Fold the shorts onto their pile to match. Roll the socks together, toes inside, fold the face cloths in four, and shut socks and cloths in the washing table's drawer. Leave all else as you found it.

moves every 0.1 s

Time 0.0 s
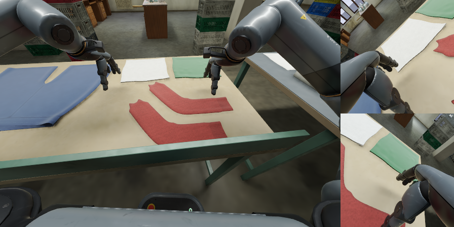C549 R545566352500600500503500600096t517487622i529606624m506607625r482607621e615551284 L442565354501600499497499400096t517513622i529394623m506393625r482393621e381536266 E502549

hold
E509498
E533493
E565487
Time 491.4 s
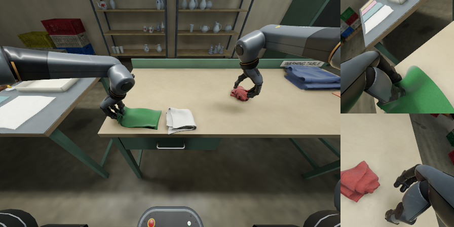C545 R597581377489596525588521457055t517511624i527582625m506582625r484582621e600520291 L439600350507600503600493494004t517469624i524449625m506448625r487452621e403519288 E500545

L512484499500500502500
L514484500500501502500
L515486500
L517489499500500502500e512492505
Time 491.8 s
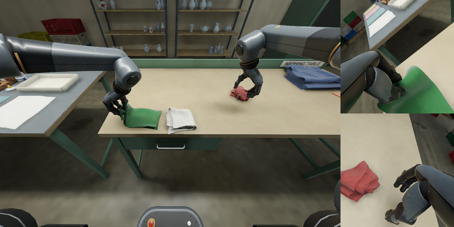C545 R597581377489596525588521457055t517511624i527582625m506582625r484582621e600520292 L444594350505600503600496494004t517469624i524449625m506448625r487452621e407516290 E500545

L517491499500500502500
L518493500500501502500
L518494500500501503500
L518495499500500503500
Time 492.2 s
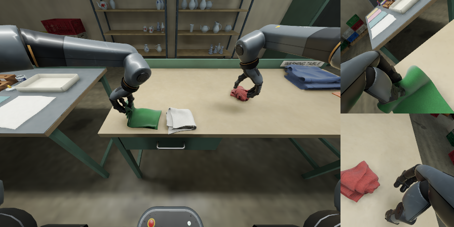C545 R597581377489596525588521457055t517511624i527582625m506582625r484582621e600520292 L452590350501600503600500493004t517469624i524449625m506447625r487452621e413514293 E500545

L518496499500500502500
L517498499501501502500
L515499500501501502500
L509499500
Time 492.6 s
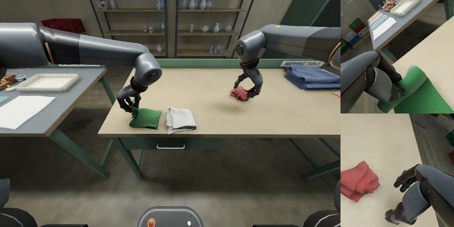C545 R597581377489596525588521457055t517511624i527582625m506582625r484582621e600520292 L459589350497600504600503492004t517469624i524449625m506447625r487452621e419514297 E500545

hold
hold
L500500499
L501500499
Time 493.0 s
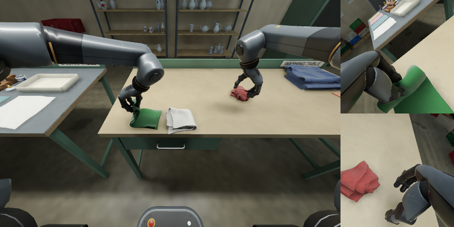C545 R597581377489596525588521457055t517511624i527582625m506582625r484582621e600520292 L460589350497600504600503492004t517469624i524449625m506447625r487452621e420514297 E500545

L507502500500500501500
L513504500500500502500
L516505500500500503500
L517506500
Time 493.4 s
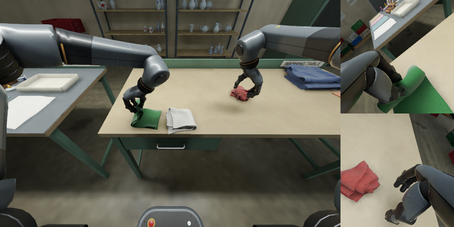C545 R597581377489596525588521457055t517511624i527582625m506582625r484582621e600520291 L465590350495600504600506493004t517468624i524449625m506447625r487452621e424514299 E500545

L517508499500501502500
L517509499500501503500
L517509499
L516510499501501502500
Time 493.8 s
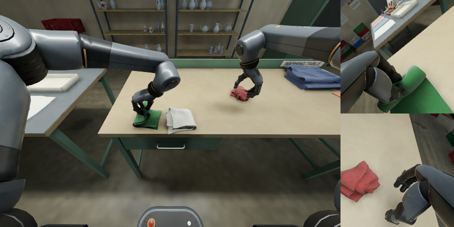C545 R597581377489596525588521457055t517511624i527582625m506582625r484582621e600520291 L472594349491600504599509492004t517468624i524449625m506447625r487452621e432517303 E500545

L515511499501501503500
L513511499e519504506
L512511499500500502500m500513493e520499503
L510510500500500502500e520498502
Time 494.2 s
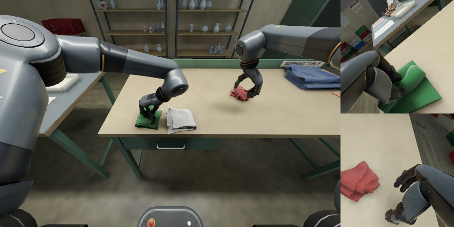C545 R597581377489596525588521457055t517511624i527582625m506582625r484582621e600520291 L478599349488599505599513491004t517468624i524449625m506447625r487452621e440518306 E500545

L506506499e512499501
hold
hold
hold
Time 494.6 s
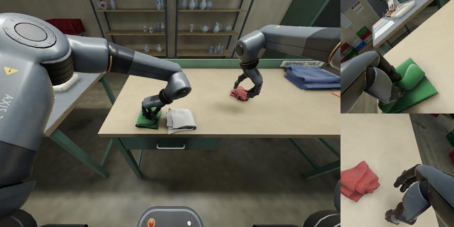C545 R597582377489596525588521457055t517511624i527582625m506582625r484582621e600520292 L480601349487599504599514491004t517468624i524449625m506447626r487452621e443518306 E500545

L498500500
L495500500
L494500501
L494500501
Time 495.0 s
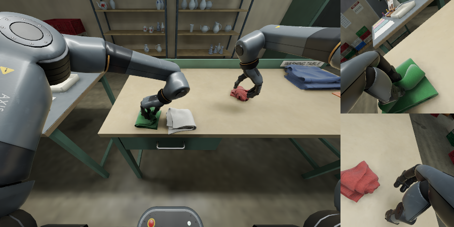C545 R597582377489596525588521457055t517511624i527582625m506582625r484582621e600520292 L478601349487599504599514491004t517468624i524449625m506447626r487452621e442518306 E500545

hold
hold
hold
L502500500t504467486i498520491m500509495r500497501
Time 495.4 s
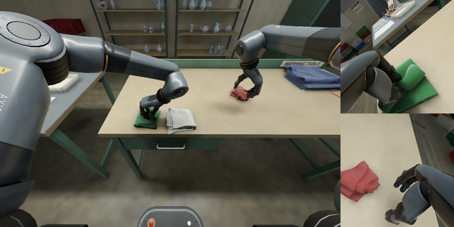C545 R597582377489596525588521457055t517511624i527582625m506582625r484582621e600520292 L477601349487599504599514491004t517468624i524449625m506447626r487452621e441517305 E500545

L504500499500500501500t502487495i500501498m500494498r499488502
L506500499t500511500i502477501m500482500r497470502
L507500500t500521500i503472500m500478500r497470500
L507501499t500525500i503474498m500481499
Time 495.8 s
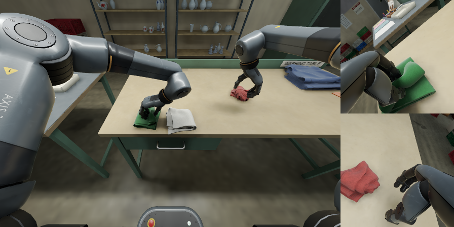C545 R597582377489596525588521457055t517511624i527582625m506582625r484582621e600520292 L479601349486599504599514491028t517475623i526431626m506431625r485427623e443518306 E500545

L506500499t500515500m500486499r499492498
L506499499t500504500i500495499r500497499
L507498499500500498500
L507497500500500497500i500501500m500499500
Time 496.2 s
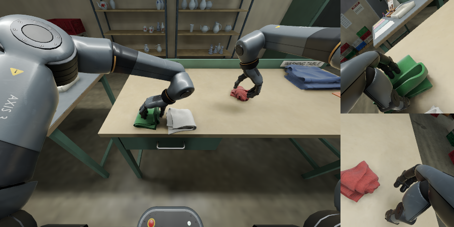C545 R597582377489596525588521457055t517511624i527582625m506582625r484582621e600520292 L483600349487599504599513491055t517489624i527417624m506418624r484418621e445518306 E500545

L506497500500500496500i500501500
L507498499500500496500
L507498499500500497500
L507497499500500497500
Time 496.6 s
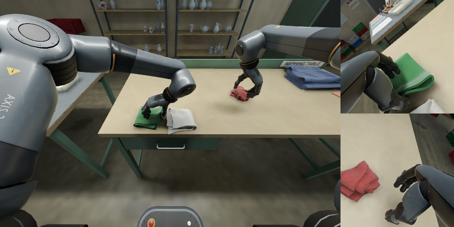C545 R597582377489596525588521457055t517511624i527582625m506582625r484582621e600520292 L486599348492600504599508491054t517489624i527418624m506418624r484418621e445518306 E500545

L507496499500500497500
L506496499500500497500
L506496500
L506496499499500498500
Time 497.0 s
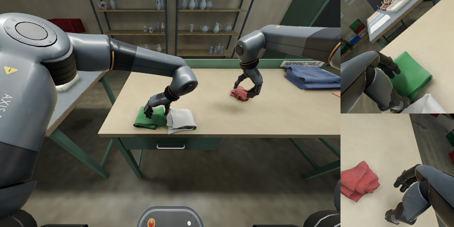C545 R597582377489596525588521457055t517511624i527582625m506582625r484582621e600520292 L488598348496600504600504491054t517489624i527418624m506418624r484418621e445518306 E500545

L506496499499500497500
L504498499
hold
L500500500
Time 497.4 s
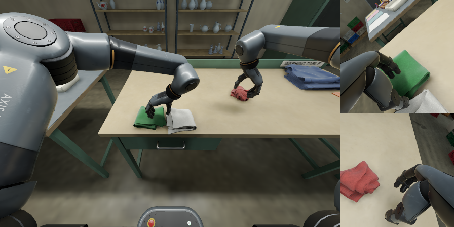C545 R597582377489596525588521457055t517511624i527582625m506582625r484582621e600520292 L491597348499600503600502491054t517489624i527418624m506418624r484418621e445518306 E500545

hold
Lt500503500i500497500m500497500r500497500
L497500499501500501500t500508500i501492500m500492500r499492500
L495501499501500502500t500514500i501487500m500486500r499487500
L494502499501500502500t500517499i501485500m500483500r499486499
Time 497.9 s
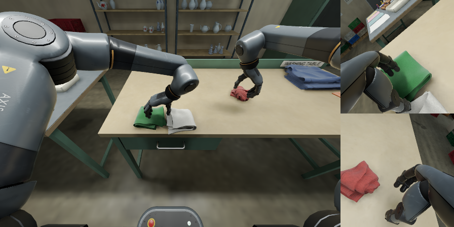C545 R597582377489596525588521457055t517511624i527582625m506582625r484582621e600520292 L489597348497600504600504491075t517499624i528408625m506407624r483408621e444517306 E500545

L493502499501500502500i501491501r499489500
L493502499501500502500t500507500i500495501r499493500
L494501498501500502500i500497500
L494501498502500502500
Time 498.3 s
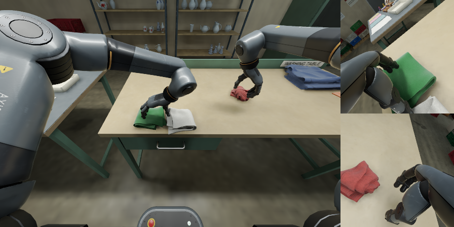C545 R597582377489596525588521457055t517511624i527582625m506582625r484582621e600520291 L486598347494600506599507491094t517509623i529399625m506398624r483398621e443517305 E500545

L494502499502500502500
L494502499501500503500
L494502499
L494502498501500502500
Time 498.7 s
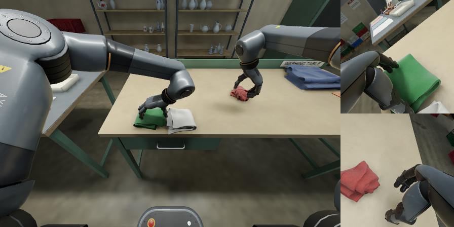C545 R597582377489596525588521457055t517511624i527582625m506582625r484582621e600520291 L484599347491599508599510491094t517508623i529398625m506398624r482398621e443517305 E500545

L493501498502500502500
L494501499501500502500
L495502499501500502500
L496504499501500502500
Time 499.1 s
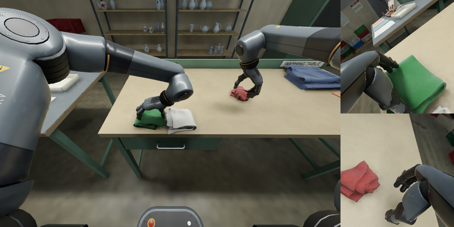C545 R597582377489596525588521457055t517511624i527582625m506582625r484582621e600520292 L481600346488599510599513491094t517508623i529398625m506398624r482398621e442516305 E500545

L498506500
L500507500
L500507500
L500507500
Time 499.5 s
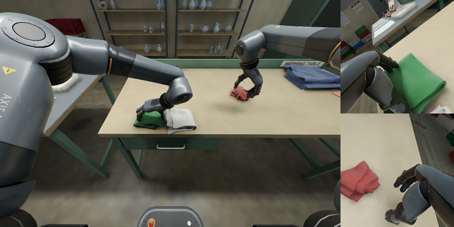C545 R597582377489596525588521457055t517511624i527582625m506582625r484582621e600520292 L481603346487599510599514492094t517508623i529398625m506398624r482398621e443518306 E500545

L500507500500500501500
hold
hold
L500501500
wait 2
L499501499
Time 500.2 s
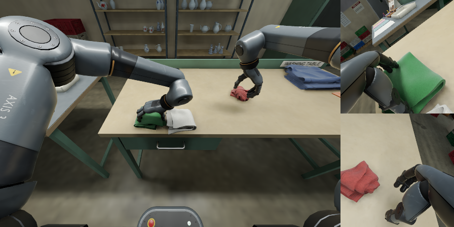C545 R597582377489596525588521457055t517511624i527582625m506582625r484582621e600520292 L481604347486599510599515492094t517509623i529398625m506398624r482398621e443519306 E500545

L497502499
L495502499500501501500
L494501499
L494501499
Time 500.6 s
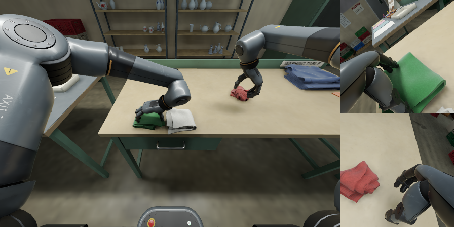C545 R597582377489596525588521457055t517511624i527582625m506582625r484582621e600520292 L479604346486598510598515491095t517509623i529398625m506398624r482398621e442518306 E500545

L494502499500501500500t499498500r500500499
L494502499
L493501499500501500500
L493501499m500500501
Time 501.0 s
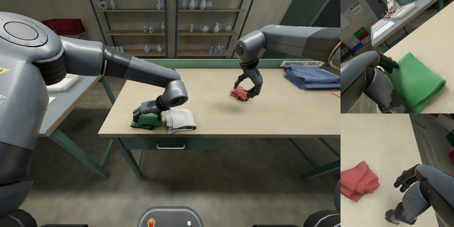C545 R597582377489596525588521457055t517511624i527582625m506582625r484582621e600520292 L476604346486598511598515489094t517508623i529398625m506398624r482398620e440518305 E500545

L493501499500501501500
L494501500t500498500r500500501
L494501500500501500500
Lt501496501
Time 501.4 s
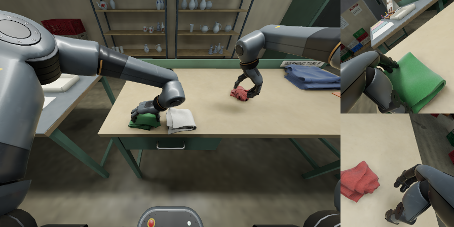C545 R597582377489596525588521457055t517511624i527582625m506582625r484582621e600520292 L474604346486598511598515488093t517507623i529398625m506398625r482398621e438517305 E500545

Lt501496501
hold
Lm500501499
Lt500494502i500502500r500503500
L500498500t500490501i499508500m500507500r501508500
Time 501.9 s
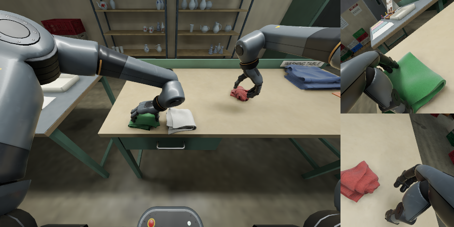C545 R597582377489596525588521457055t517511624i527582625m506582625r484582621e600520292 L474604346486598511598515488087t517503624i528400625m506399624r483399621e438517305 E500545

L501495499500499500500t500488500i499511500m500512500r501512500
L502493499t500492499i499510499m500512500r501512500
L502492500500499500500t499498499i500505500m500506500r500505500
L505495500t500488499i499509500m500505500r501507500
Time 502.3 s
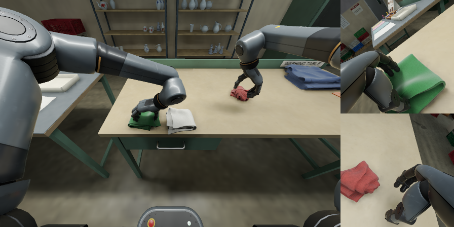C545 R597582377489596525588521457055t517511624i527582625m506582625r484582621e600520292 L475601345486598510598515489066t517493624i527411625m506410624r484411621e438516304 E500545

L508498500t501473496i499516499m500509499r501507500
L509500499t502468495i499519499m500511499
L509500499t500503500i500501500m500501500r500501500
L508500500t499521503i501490501r500498500
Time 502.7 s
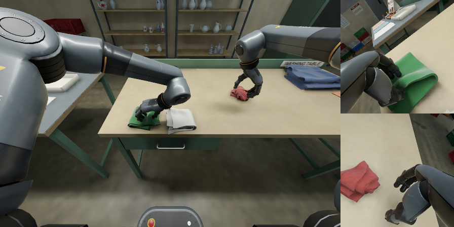C545 R597582377489596525588521457055t517511624i527582625m506582625r484582621e600520292 L479601345486598511598515489035t518473622i526424625m506418624r484417621e440516305 E500545

L508500499
L508500499
L508500500r500499500
L505503500
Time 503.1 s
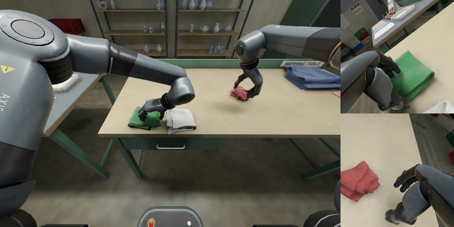C545 R597582377489596525588521457055t517511624i527582625m506582625r484582621e600520292 L482601345486598510598515489059t517492624i527415625m506415624r484415621e443517306 E500545

L501506499500500499500e503500500
L499507500
L499506500500500499500
L500507500499500498500
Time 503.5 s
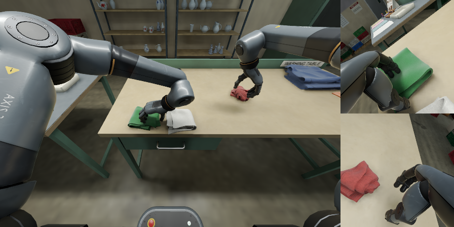C545 R597581377489596525588521457055t517511624i527582625m506582625r484582621e600520292 L482604345487599510598514489060t517492624i527415625m506415624r484415621e444517306 E500545

L500507500
L500505500500500499500
Li500500499
Lm500500501
hold
L499503500i500503500m500503500r500503500
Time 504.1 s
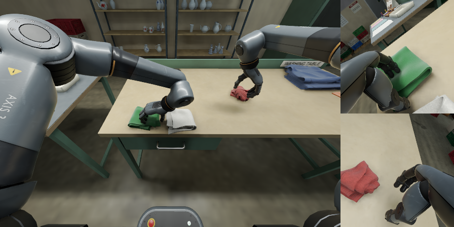C545 R597581377489596525588521457055t517511624i527582625m506582625r484582621e600520292 L482605345488599510599513490060t517492624i527415624m506415624r484414621e444518306 E500545

L498503500500500500500t500497499i499506500m500505500r500505500
L497503501
L498503501500500500500t500497500i499506501m500505501r500505500
L498503500500500501500t500495500i499505500m500505500r500505500
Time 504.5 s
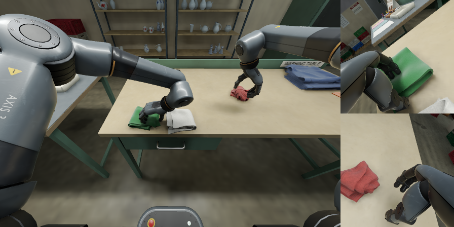C545 R597581377489596525588521457055t517511624i527582625m506582625r484582621e600520292 L481605345486599510598515490052t517489624i527420625m506420624r484419621e444518306 E500545

L497503500i500505500m500505500r500505500
L497503501500500500500t500496500i500505500m500505500r500505500
L498503501500500501500t500496500i500505500m500504500r500505500
L498503500t500496500i500505500m500504500r500505500
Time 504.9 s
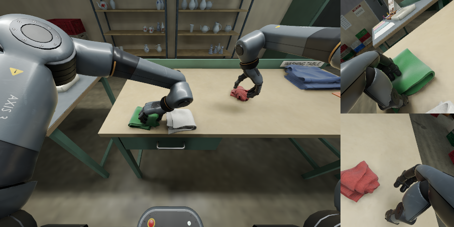C545 R597581377489596525588521457055t517511624i527582625m506582625r484582621e600520292 L480605345484598510598517490042t517484624i526425625m506424624r485424621e445518306 E500545

L498503500500500501500t500496500i500505500m500504500r500505500
L497503500501500502500t500496500i500505500m500504501r500505500
L497503500501500502500t500496500i500505500m500504501r500505500
L498503500500500502500t500496500i500505500m500504501r500505500
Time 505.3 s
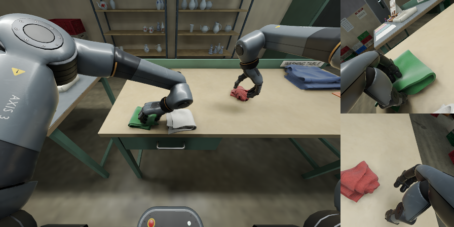C545 R597581377489596525588521457055t517511624i527582625m506582625r484582621e600520292 L479605345480597511597521490033t517479624i526430625m506429625r485429621e445518306 E500545

L498503501500500502500t500496500i499505500m500505500r500505500
L497503501500500502500t500495500i499506500m500505500r500505500
L497503500500500502500t500495500i499506500m500505500r500505500
L498503500500500502500t500495500i499506500m500505500r500505500
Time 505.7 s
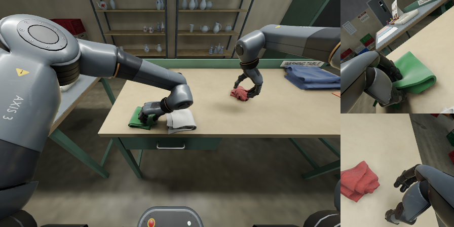C545 R597581377489596525588521457055t517511624i527582625m506582625r484582621e600520292 L478605346477597511596524490024t517475624i525434625m506434624r486433621e446518307 E500545

L497503501t500495500i499507500m500505500r500505500
L497502501t500495500i499507499m500505500r500505500
L497502500t500494500i499508499m500505500r500505500
L496503500t500493499i499508499m500505500r500505500
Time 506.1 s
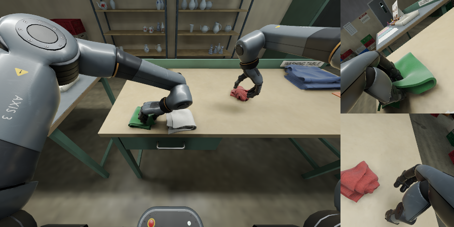C545 R597581377489596525588521457055t517511624i527582625m506582625r484582621e600520292 L477604346476596511596525490017t517473624i525440625m506438625r486438621e446518306 E500545

Lt500497499i499507499m500506500r500506500
L499503501500500500500i499508499m500506500r501506500
Li500503499m500504499r501506500
Lt502482495i499510496m500504497r501507499
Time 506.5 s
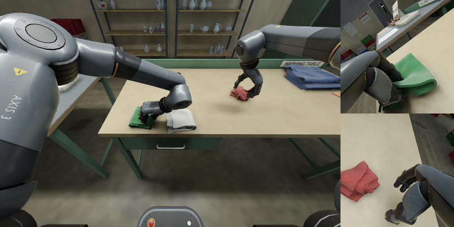C545 R597581377489596525588521457055t517511624i527582625m506582625r484582621e600520292 L476604346476596511596526490014t516474624i524444626m506442625r487444622e446518306 E500545

L500504500t504468490i499517493m500508496
Lt505460483i498522490m500510495
Lr501507497
Lm500511495
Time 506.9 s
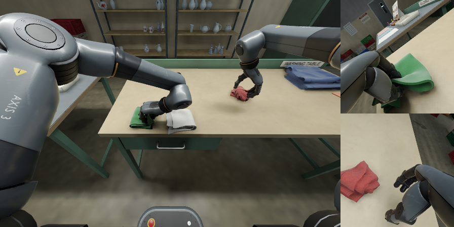C545 R597581377489596525588521457055t517511624i527582625m506582625r484582621e600520292 L476604346476596511596526490006t516466623i524445625m506442624r487448621e446518306 E500545

Lt505466484i498522490
Lt505466484i498523489m500512495
hold
Lt505465484
Li498524489
Lt505465483
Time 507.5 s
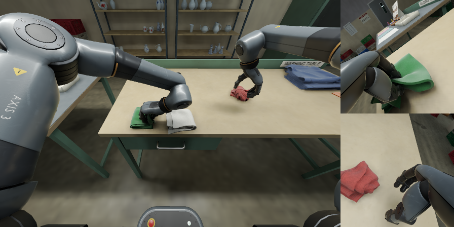C545 R597581377489596525588521457055t517511624i527582625m506582625r484582621e600520292 L476604346476596511596526490005t516466623i524445625m506443625r487449620e446518306 E500545

L498501500499500498500t505465483m500512494
L496497500499500496500m500513494
L495495500499500495500
L495493500498500495500t505464483i498525489
